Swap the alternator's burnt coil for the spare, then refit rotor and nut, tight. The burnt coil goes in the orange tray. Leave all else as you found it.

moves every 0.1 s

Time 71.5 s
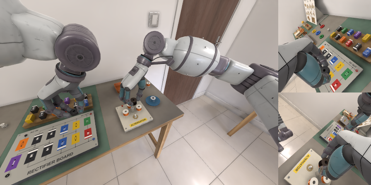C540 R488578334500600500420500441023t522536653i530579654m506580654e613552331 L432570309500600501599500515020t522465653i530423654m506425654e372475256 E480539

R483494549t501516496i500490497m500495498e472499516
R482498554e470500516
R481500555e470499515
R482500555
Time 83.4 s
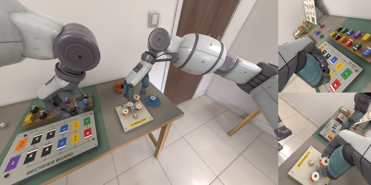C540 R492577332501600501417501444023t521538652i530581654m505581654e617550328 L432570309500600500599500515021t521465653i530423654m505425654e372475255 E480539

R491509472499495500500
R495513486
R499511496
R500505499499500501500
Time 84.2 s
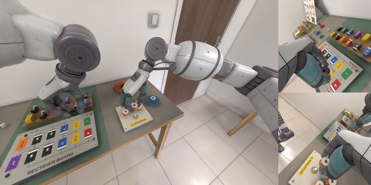C540 R490584327500600500419500441023t521538652i530581654m505581654e616553329 L432571309500600501599500515021t521465653i530423654m505425654e372475256 E480539

R501530501
R501531500e504510496
R500525500
R500515500
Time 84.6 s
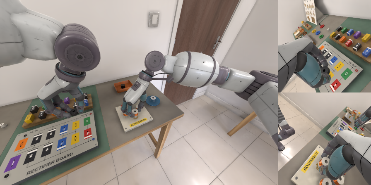C540 R490594327500600500419500441023t521538652i530581654m505581654e617557327 L432570309500600500599500515021t521465653i530423654m505425654e372475255 E480539

R500509500
R500507500
R500505500
hold
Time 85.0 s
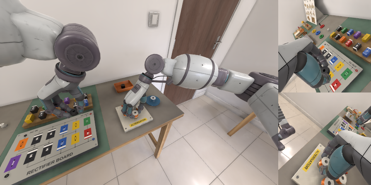C540 R490597327500600500419500441023t521538652i530581654m505580654e617559326 L432570309500600500599500515021t521465653i530423654m505425654e372475255 E480539

hold
hold
R500503500
R500507500
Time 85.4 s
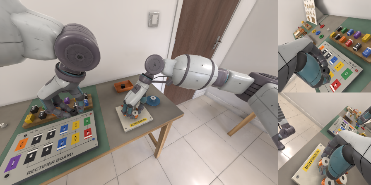C540 R490598327500600500419500441023t521538653i530581654m505580654e618559326 L432570309500600500599500515021t521465653i530423654m505425654e372475255 E480539

R500509500
R500508500
R500505500
Lt502489498m500503498
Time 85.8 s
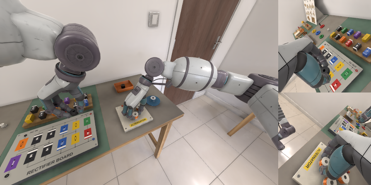C540 R490600327500600500419500441023t521537653i530581654m505580654e618560326 L432570309500600500599500515020t521465653i530423654m505425654e372475255 E480539

hold
hold
R500502500500499500500t501508498i500495498m500498499
Rt500499500i500499500m500499500
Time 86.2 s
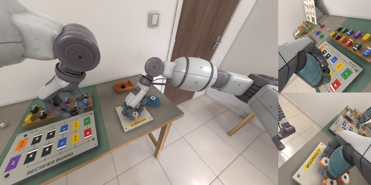C540 R490600327499600500419500441023t521537653i530581654m505580654e618560326 L432570309500600500599500515020t522466653i530424654m505426653e372475255 E480539

Ri500501500m500501500
R500500500
R500492500t500500499i500501500m500502500
R500482500t500499500i500501500
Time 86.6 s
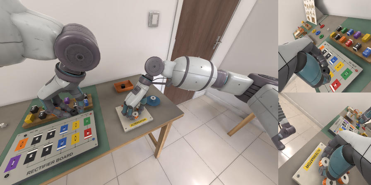C540 R490598327500600500420500441027t521535652i530583654m505582654e618560326 L432570309500600500599500515020t522466653i530424654m505426653e372475255 E480539

R500468501t500495500i500505500m500505500e498485504
R501458502500501500500t500491500i500508500m500507500e499480504
R506456509500502499500t500493500i500506500
R512463517500504499500i500502500
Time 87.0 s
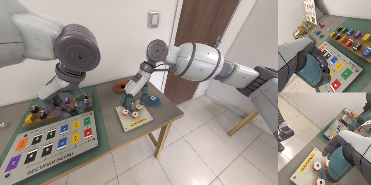C540 R492583330500600500419500442042t521527652i530590654m505589654e617553328 L432571309500600500599500515020t522466653i530424654m505426653e372475256 E480539

R521476529499506500500
R527487537499508500500t500499501
R531497542500509500500e519495486
R531499543500509500500e519494486
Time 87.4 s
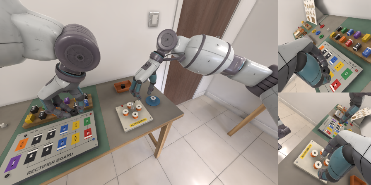C540 R502578344500600500413499451043t521526653i530589654m505589654e623551323 L432571309500600500599500515020t522466653i530424654m505426653e372475255 E480539

R531500543500509500500 Lt500488497m501502500
R531502542501509499500m501501501
R526509536501508499500
R520515528501506499500
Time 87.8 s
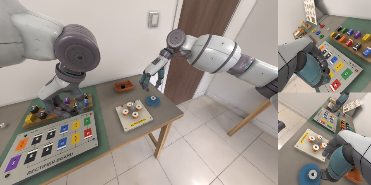C540 R514580360500600499407499462043t521526653i530589654m506590655e629550319 L432571309500600501599500515021t521465653i530424654m506425654e372475255 E480539

R511519515
R505518506
R501511501
R500504500500501500500
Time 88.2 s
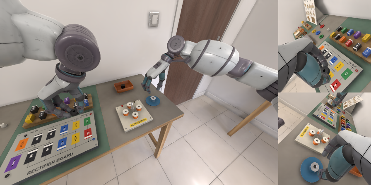C540 R516585363500600500407500463043t521526653i530589654m506590655e631552317 L432571309500600500599500515021t521465653i530424654m506425654e372475255 E480539

hold
hold
R501506497
R501514494e506500495
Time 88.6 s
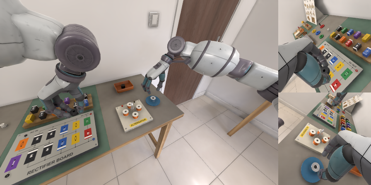C540 R517587362500600500407500464043t521526653i530589654m506590655e631552317 L432571309500600500599500515021t521465653i530424654m506425654e372475256 E480539

R502524493e506504494 Lt502488497
R501529495e506505494
R501528497
R500522499
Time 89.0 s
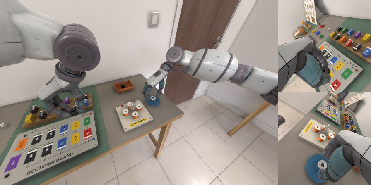C540 R517597360500600500407500464043t521526653i530589654m506590655e633554314 L432570309500600500599500515021t521465653i530424654m506425654e372475255 E480539

R500516500
R500512500
hold
R500502500
